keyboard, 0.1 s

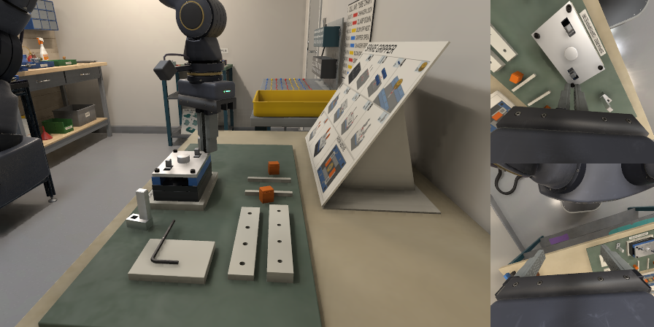R -372 -55 212, 0 100 0, 31 0 95, 110. L -73 181 579, 0 100 0, -72 0 69, 7. Base. Camera 266, 0 36 93, 100 1 0

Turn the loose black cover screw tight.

L> d1 s2 e13 x7
